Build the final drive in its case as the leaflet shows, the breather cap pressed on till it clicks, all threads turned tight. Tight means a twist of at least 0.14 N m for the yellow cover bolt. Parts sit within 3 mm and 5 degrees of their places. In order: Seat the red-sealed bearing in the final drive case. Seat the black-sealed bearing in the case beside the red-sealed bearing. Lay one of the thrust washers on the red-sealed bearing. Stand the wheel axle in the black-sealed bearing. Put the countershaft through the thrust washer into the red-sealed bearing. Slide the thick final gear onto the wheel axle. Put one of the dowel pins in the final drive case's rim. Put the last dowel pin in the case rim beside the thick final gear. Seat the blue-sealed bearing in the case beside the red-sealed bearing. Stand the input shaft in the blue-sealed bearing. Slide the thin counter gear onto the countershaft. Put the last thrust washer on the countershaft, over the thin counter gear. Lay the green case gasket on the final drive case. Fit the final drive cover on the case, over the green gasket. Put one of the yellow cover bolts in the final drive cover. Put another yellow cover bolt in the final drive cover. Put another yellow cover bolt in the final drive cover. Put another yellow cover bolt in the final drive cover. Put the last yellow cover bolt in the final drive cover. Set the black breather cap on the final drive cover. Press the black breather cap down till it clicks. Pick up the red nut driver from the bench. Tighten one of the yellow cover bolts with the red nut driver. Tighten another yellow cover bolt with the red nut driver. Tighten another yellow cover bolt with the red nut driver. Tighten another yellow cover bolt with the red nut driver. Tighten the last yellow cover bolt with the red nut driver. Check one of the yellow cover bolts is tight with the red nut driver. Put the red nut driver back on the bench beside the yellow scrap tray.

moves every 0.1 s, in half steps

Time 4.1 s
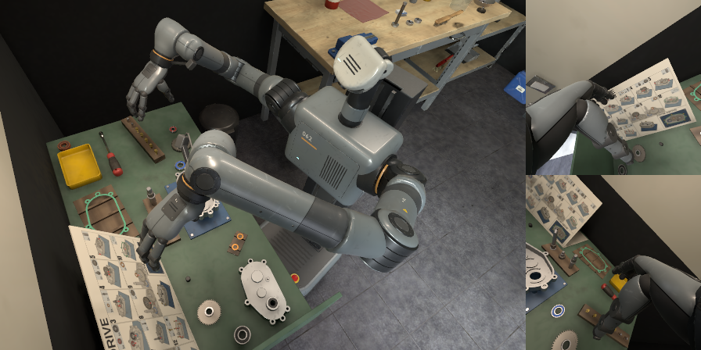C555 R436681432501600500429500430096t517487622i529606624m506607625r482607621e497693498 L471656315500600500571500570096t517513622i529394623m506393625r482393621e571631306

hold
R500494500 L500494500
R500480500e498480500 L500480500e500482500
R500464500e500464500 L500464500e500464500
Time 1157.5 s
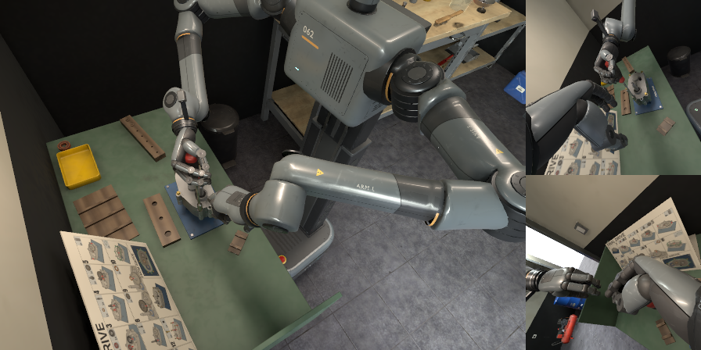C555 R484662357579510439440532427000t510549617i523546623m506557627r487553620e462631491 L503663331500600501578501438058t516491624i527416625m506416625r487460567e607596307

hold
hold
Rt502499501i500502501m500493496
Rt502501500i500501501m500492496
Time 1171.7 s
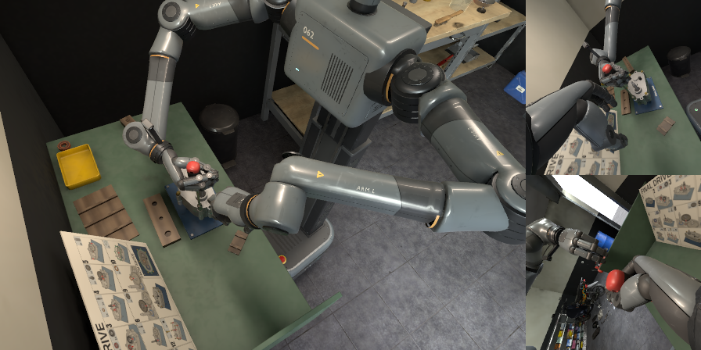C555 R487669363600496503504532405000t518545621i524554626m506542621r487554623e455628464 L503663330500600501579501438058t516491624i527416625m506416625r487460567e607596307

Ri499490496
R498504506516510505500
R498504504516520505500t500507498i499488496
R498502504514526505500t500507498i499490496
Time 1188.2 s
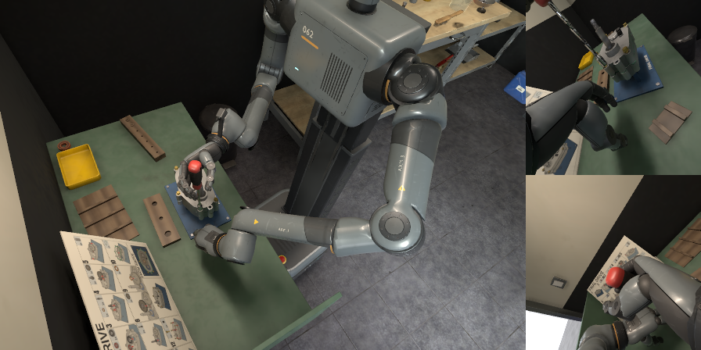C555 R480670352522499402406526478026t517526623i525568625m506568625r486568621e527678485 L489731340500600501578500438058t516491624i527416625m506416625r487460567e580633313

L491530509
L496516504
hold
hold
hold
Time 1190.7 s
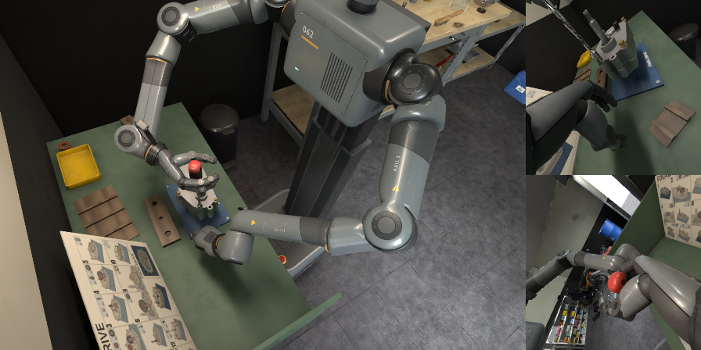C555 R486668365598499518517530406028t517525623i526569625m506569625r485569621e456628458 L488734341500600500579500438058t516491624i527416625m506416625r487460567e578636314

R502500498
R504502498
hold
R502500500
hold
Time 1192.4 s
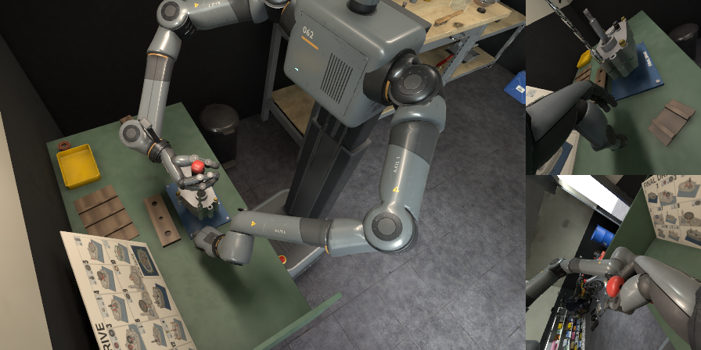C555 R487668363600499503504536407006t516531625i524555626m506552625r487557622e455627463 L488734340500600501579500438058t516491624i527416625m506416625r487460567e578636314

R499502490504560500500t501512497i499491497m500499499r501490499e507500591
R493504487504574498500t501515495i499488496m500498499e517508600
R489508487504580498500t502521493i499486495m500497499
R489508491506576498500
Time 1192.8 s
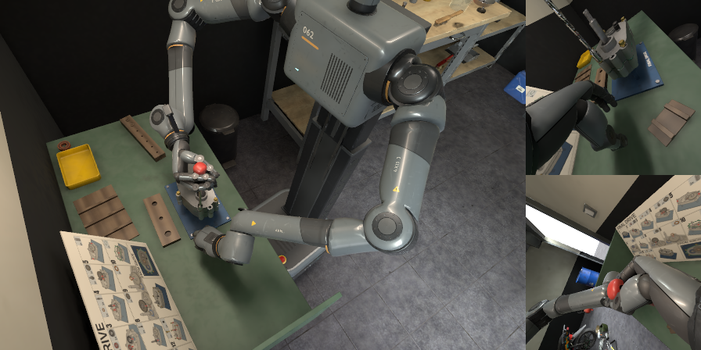C555 R486667357588497453457533416000t517535624i523546623m506550623r487553623e459632482 L488734340500600501579500438058t516491624i527416625m506416625r487460567e578636314

R494510496510568497500r500497498
R498510498513566493500r500495498
R494510502515570491500
R490510505517574489500 L502496506
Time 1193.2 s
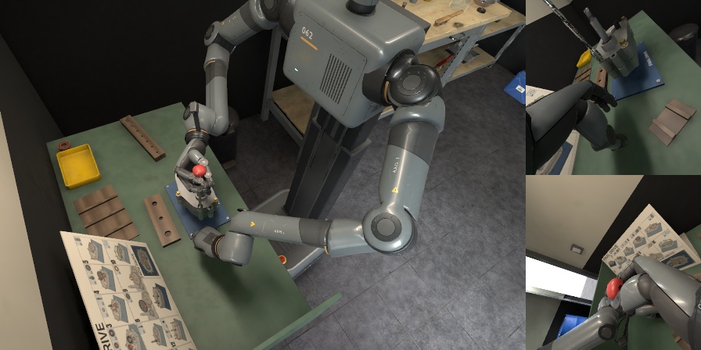C555 R483667353558496418423530444000t516536624i523547624m506549624r487552622e483658494 L488734340500600501579500438058t516491624i527416625m506416625r487460567e578636314

R486508505515576485500e694614477
R486508503513574483500r500497499e701586447
R490510503511564483500e675552435 L502500498
R494510504509550483500t503514496i500494498m500500499r500496499
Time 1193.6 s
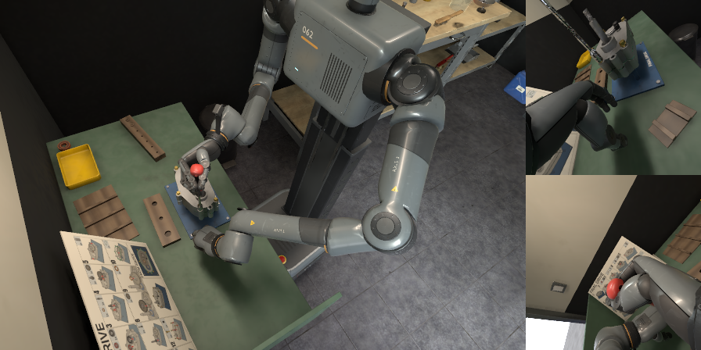C555 R478667352516496401407532484000t515536624i524549625m506550624r487554623e524678485 L488734341500600501578500438058t516491624i527416625m506416625r487460567e578636314

R498510504509532487500t502506499i500501500m500501500r500499499 L502498500
R500510504509514491500t500499500i500505500m500504501r500501499
R502510506506500494500t500496500i501505500m500507501r500502498
R502512506506490498500t500494499i501506499m500511501r499506499
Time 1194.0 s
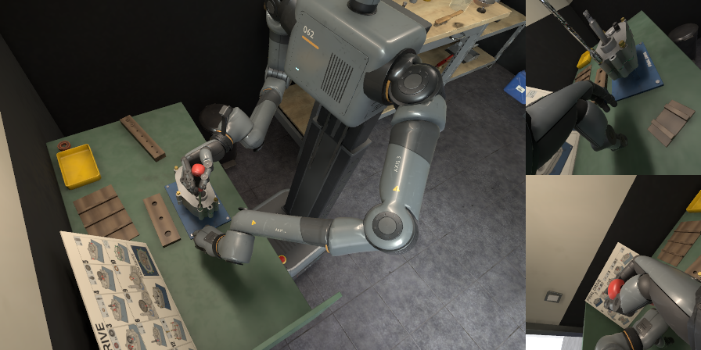C555 R478667353510498401406532490009t515529624i524554626m506555624r487557621e534679480 L488734341500600500579500438058t516491624i527416625m506416625r487460567e578636314

R506512504504476502500t501492499i501514499m500514500r499511499
R510506501500460506500t501492499i501513499m500513500r499511500
R512500503498444506500t501495500i501511499m500508500
R516500507498430504500t501500500
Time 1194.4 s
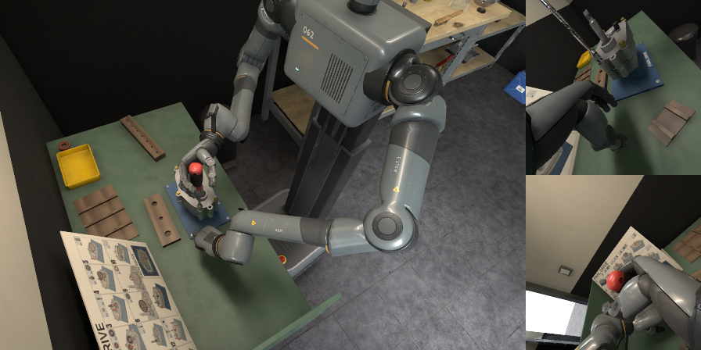C555 R482669353543499410413527458029t517523623i525568625m506568624r485569621e509674491 L488734341500600500579500438058t516491624i527416625m506416625r487460567e578636314

R513498511498424502500t500502500
R509500515500424502500
R505500514500424500500
R501498516502424500500
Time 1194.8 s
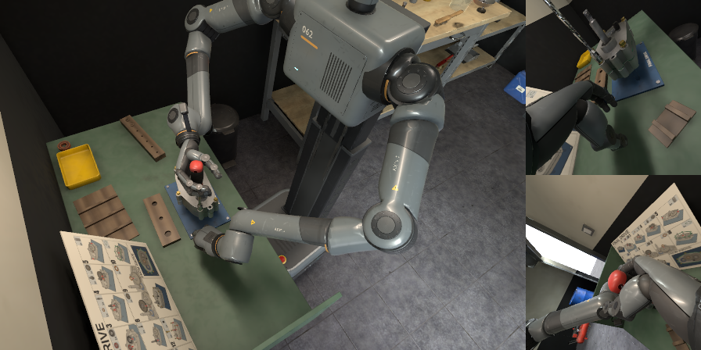C555 R486668357585497447449526418028t517524623i526569625m506569624r485569621e469645490 L488734341500600500579500438058t516491624i527416625m506416625r487460567e578636314

R501498518504424500500t500502500i500498500m500498500r500497500e418402412
R500500520506424500500t500505500i500496500m500496500r501494500
R502500520508424501500i500496500m500496500
R501498516510432503500t500504500i500496500m500496500r501494500
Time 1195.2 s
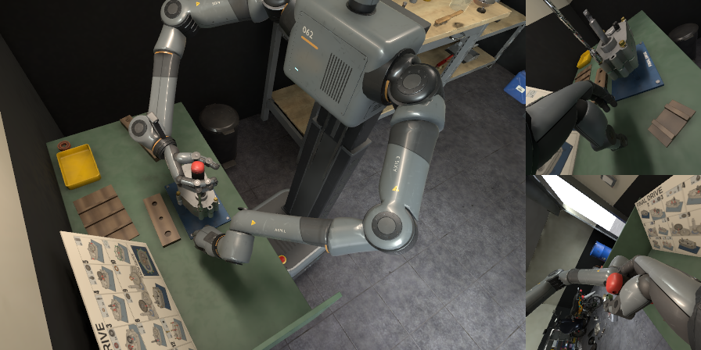C555 R487668363600498498499530405020t517529623i525566625m506565624r486564621e456629470 L488734341500600500579500438058t516491624i527416625m506416625r487460567e578636314

R501500512510446503500t500503500i500496500m500496500r501494500
R502500506510466503500t500503500i500496500m500496500r501494500
R504502502510486503500t500504500i500495500m500495500r501494499
R502500500506510502500t500504500i500495500m500495500r501494499
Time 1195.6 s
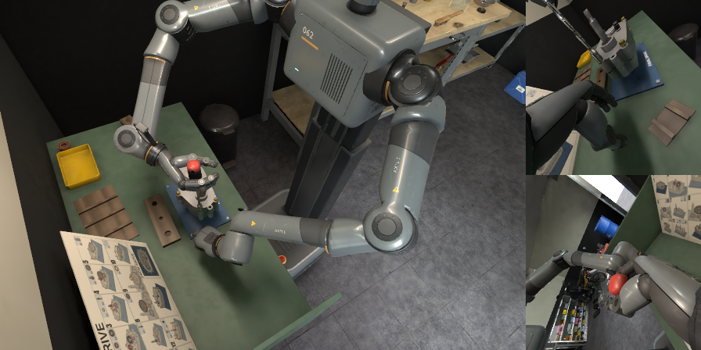C555 R487668365598498518517536408013t517532623i525562625m506561624r487557621e455626458 L488734340500600500579500438058t516491624i527416625m506416625r487460567e578636314

R502500496502528500500t500504500i500495500m500495500r501494500
R501500492500546500500t500504500i500495500m500495500
R501500488500558500500t500504500i500495500m500495500
R499500486502570498500t500506500i500495500m500495500e517508598
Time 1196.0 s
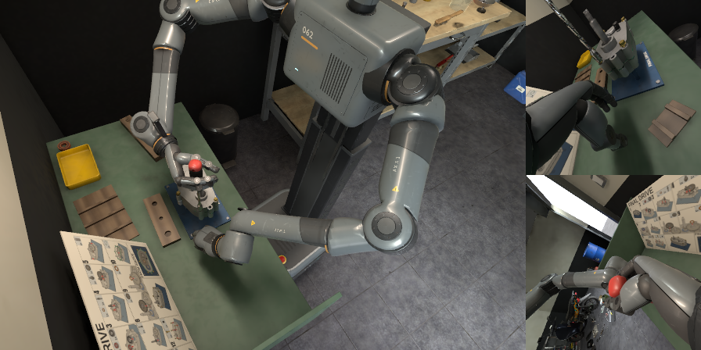C555 R486668361598499481482536408005t515533624i524555625m506554625r487553622e455627472 L488734341500600500579500438058t516491624i527416625m506416625r487460567e578636314

R497500484502578498500t501507500i500495500e533532599
R497502486502574496500t502509499e549560592
R499504490502566496500t502508498e570590577
R503506490504560494500t503513496i500495498m500497499r500495499
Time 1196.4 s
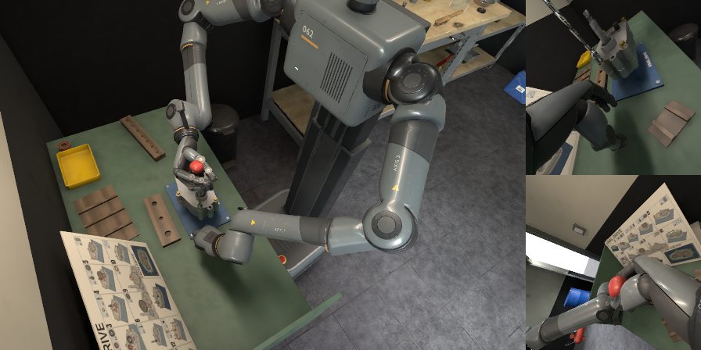C555 R484668356576500435439536429000t515535625i524551625m506551624r487555622e465638490 L488734341500600500579500438058t516491624i527416625m506416625r487460567e578636314

R499506490503564492500t503518494i499493497m500496498
R491506491501570492500t503519494i499493497m500496498e686666512
R486506493501572492500e698640479
R488506493499570490500e713610448
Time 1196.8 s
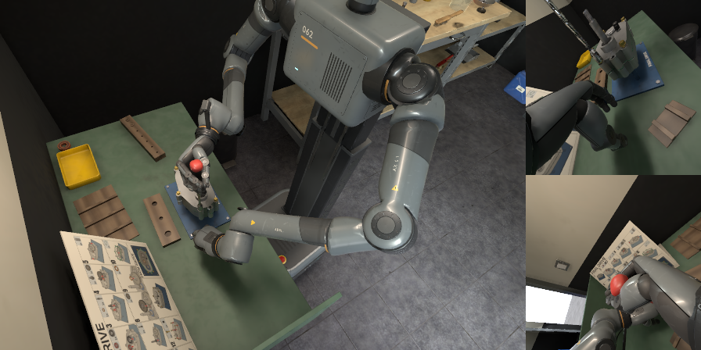C555 R480668354537502407412535466000t516539623i524548624m506550624r487555623e498668494 L488734341500600500579500438058t516491624i527416625m506416625r487460567e578636314

R490506495497562488500e700574433
R494504496497552488500t503514496e662538432
R498504496497536490500t502510497i500497498m500497498r500496499
R502502496497516492500t501499499i500505500m500505499r500503499
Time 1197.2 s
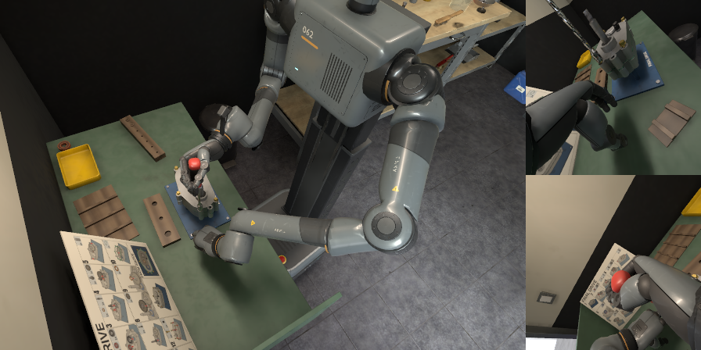C555 R477669353507502400406532494000t518545621i524555626m506547623r487557623e530678482 L488734341500600500579500438058t516491624i527416625m506416625r487460567e578636314

R508502497495500492500t499484502i501510499m500514501r499511499
R512500497494490496500t498479503i501513499m500521502r499509499
R512500499494478500500i501512500r499508499
R510500501496464504500m500509500r500505499
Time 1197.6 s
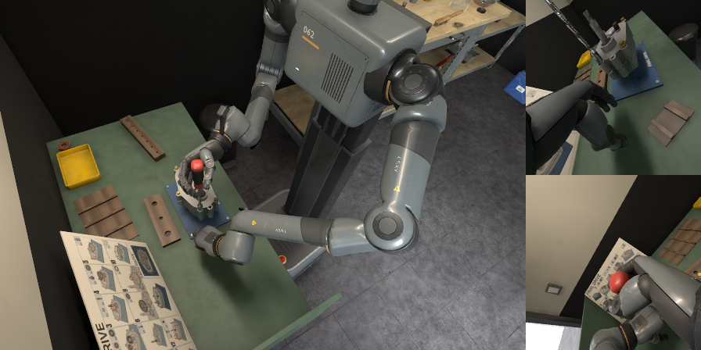C555 R480669353519499402407531481025t517526624i525568625m506567624r486567622e526678485 L488734341500600500579500438058t516491624i527416625m506416625r487460567e578636314

R510502505496450506500
R512500507496434506500
R513498509498424504500
R511500513500422502500
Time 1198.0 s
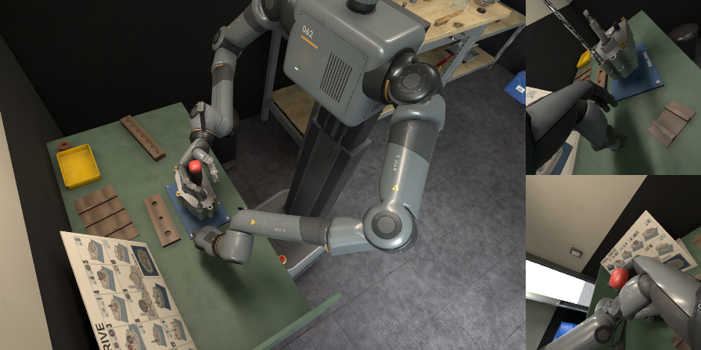C555 R484668355564498423426527438029t517524624i526569625m506569624r485569621e489663495 L488734341500600500579500438058t516491624i527416625m506416625r487460567e578636314

R507500515500420502500
R503498516502420500500
R499498520504420500500t500504500i500497500m500498501r500498500e410398411
R498500522506420500500t500507500i499494500m500496501r500495500e443432399
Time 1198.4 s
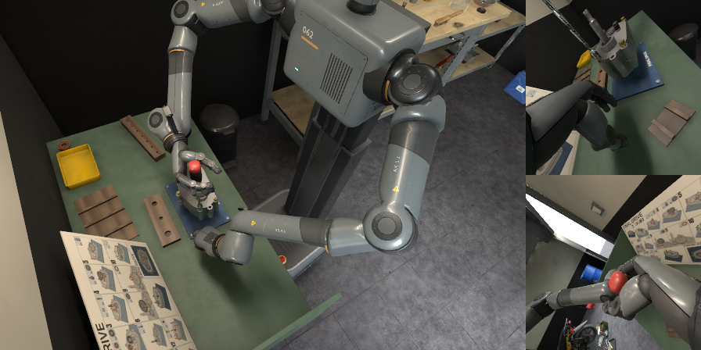C555 R487668360596497471473527408026t517526624i525568625m506569625r486568621e461635482 L488734341500600500579500438058t516491624i527416625m506416625r487460567e578636314

R502500520508422501500m500495500
R501500516510432503500t500506500i499494500m500494500r500495500
R501500512510446505500t500505500i499494500m500494500r500495500
R501500508508466505500t500505500i499494500m500494500r500495500
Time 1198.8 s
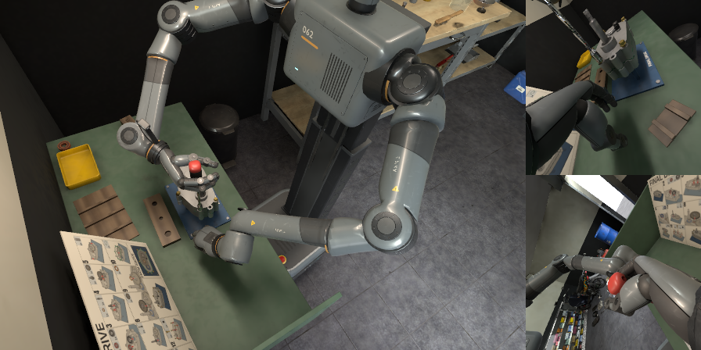C555 R487668365599498515515533407011t517533624i525560625m506562625r486562621e455628461 L488734341500600500579500438058t516491624i527416625m506416625r487460567e578636314

R502500504508486503500t500506500i499493500m500494500r500495500
R502502502506496502500t500506499i499493499m500494499r500495500
Rt500507499i499494499m500494499r501494500
R502502502t500509499m500494500r501494499
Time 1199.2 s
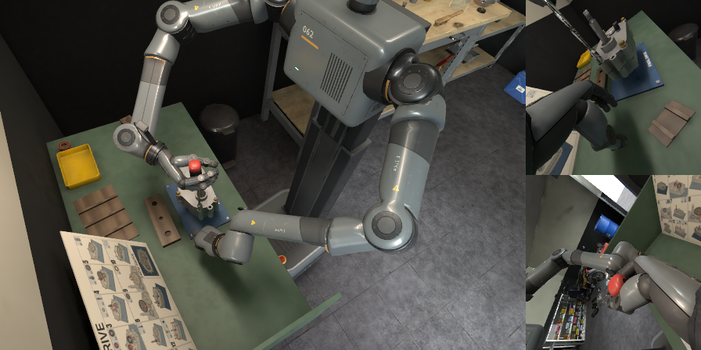C555 R486668365598500519517536408003t516534625i524552624m506554624r486559622e455627458 L488734341500600500579500438058t516491624i527416625m506416625r487460567e578636314

Rt501507498m500500499r501492499 L500500500
Rt502512496i500496499m500499499r501489499
Rt503519494i499493497m500497498
Ri499493497
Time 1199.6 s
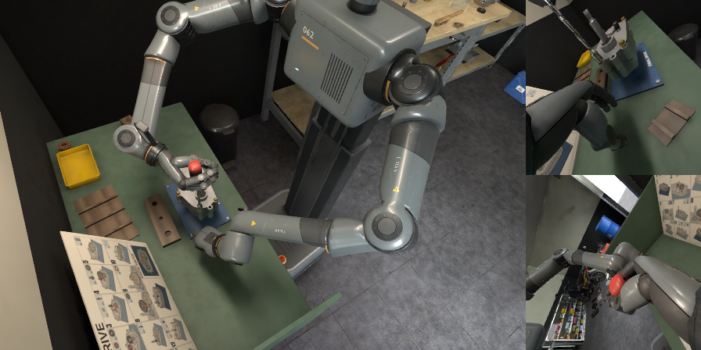C555 R487668365598500519518534408000t515538623i524547623m506552623r487556623e455627458 L488734341500600500579500438058t516491624i527416625m506416625r487460567e578636314

R502504502506510496500r500496498
R502506500508526497500i500497499r500494497
R502506496508544497500
R501504492508556495500r500495498e504496585
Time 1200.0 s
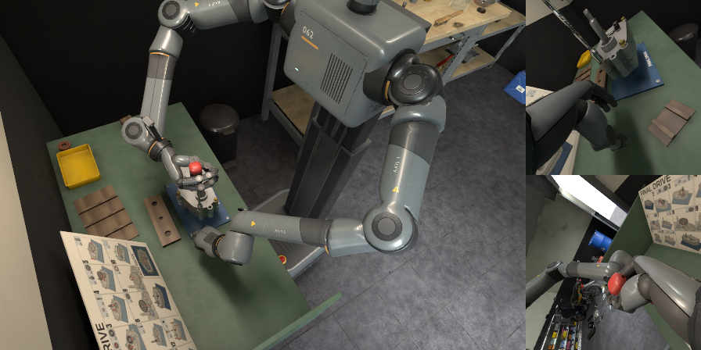C555 R487668362600500497497534406000t514540623i524548623m506554625r487556622e455628465 L488734341500600501579500438058t516491624i527416625m506416625r487460567e578636314

R501502490506568494500e509496591
R501502488507578492500e523512600
R501502488507578492500r500496498e543546599
R503502490509570493500
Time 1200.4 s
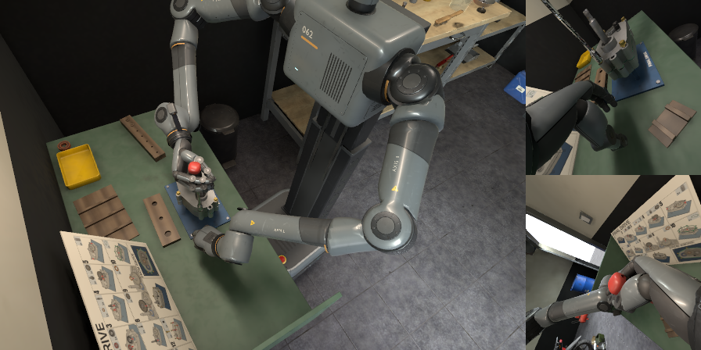C555 R485668357584500446449533420000t515541623i524549624m506554625r487557621e460632485 L488734341500600500579500438058t516491624i527416625m506416625r487460567e578636314

R501502490507564490500r500496499
R499502490505566488500r500498499
R495502492505572488500e683666518
R488504495503576488500e710648482
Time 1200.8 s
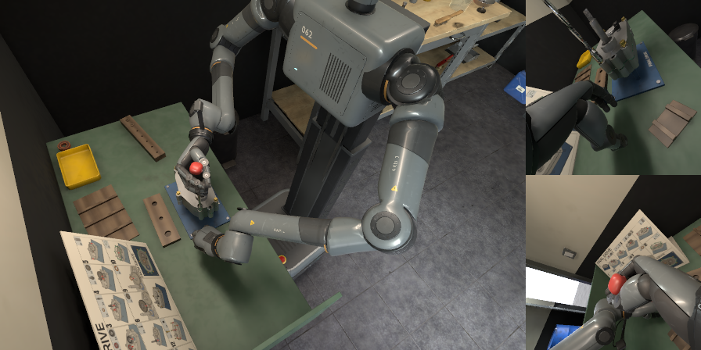C555 R483668354556500417422534447000t515541622i524550624m506553625r486560621e487661495 L487734341500600500579500438058t516491624i527416625m506416625r487460567e578636314

R486504497503574488500r500497499e720614450
R486506499503566488500r500497499e708572429
R488506499501554488500r500497499e668536428
R494502500501538488500t500504499i499489496m500502500r500497499e608512446
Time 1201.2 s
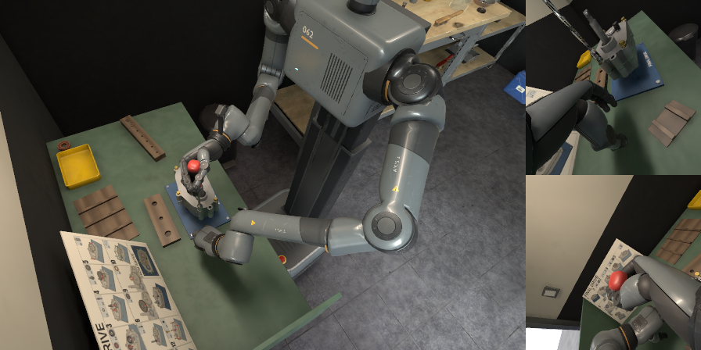C555 R478669353510501401407534491000t519548620i524557626m506548622r486562621e528678484 L488734341500600500579500438058t516491624i527416625m506416625r487460567e578636314

R500502498499518492500t498493502i500497498m500510502r500501499
R504498498496502496500t498481503i501507499m500514502r500505500
R506498498496492500500t498477503i501513500m500518502r499507500
R506500500496480504500i501512499m500514501
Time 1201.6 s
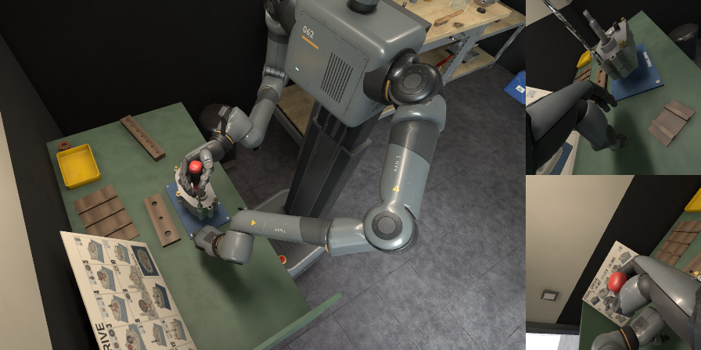C555 R479669353512500401406533489018t517530623i525565626m506563624r486568621e532678482 L488734341500600500579500438058t516491624i527416625m506416625r487460567e578636314

R508502503496464506500
R510500505497450508500r500501500
R512500507498436506500
R513498509498426504500
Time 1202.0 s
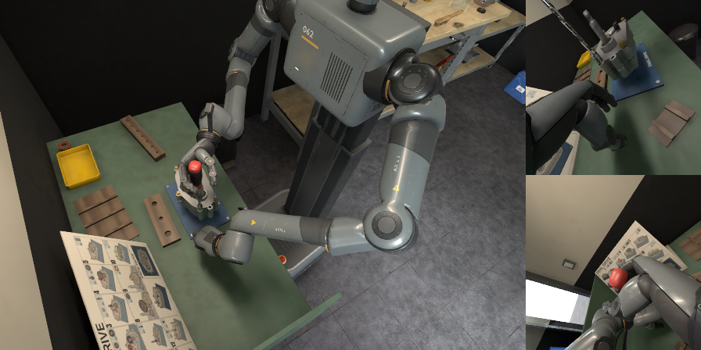C555 R483669354551498414417527451028t517524623i526569624m506569624r485570621e502670493 L488734341500600500579500438058t516491624i527416625m506416625r487460567e578636314

R511500511498424502500
R507500513500424502500
R503498516502424502500
R500498520502422500500t500501500i500501500r500499500e404388417
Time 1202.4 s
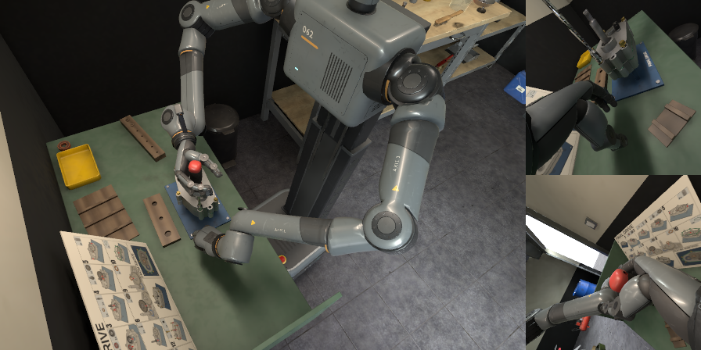C555 R486668358589498454456526414028t517524624i526569624m506569624r485570621e465640488 L488734341500600500579500438058t516491624i527416625m506416625r487460567e578636314

R500500520506422500500t500506500i500497500m500495500r500495500e437424401
R500500520508422501500
R499500518510430503500m500495500r500495500
R501500514510440503500t500504500i500496500m500495500r500495500
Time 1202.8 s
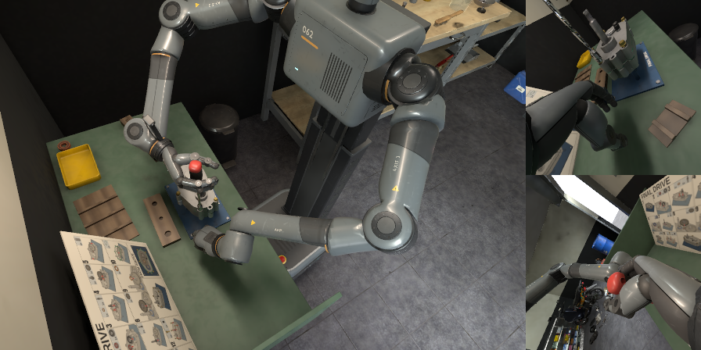C555 R487668364600498505506531405019t517530624i525567624m506564624r486564621e456629466 L488734341500600500579500438058t516491624i527416625m506416625r487460567e578636314

R501500508510460503500t500504500m500495500r500495500
R502500504510482503500t500504500i500496500m500495500r500495500
R502500500506504502500t500504500i500496500m500495500r500495500
R502500496502522502500t500504500i500496500m500495500r500495500
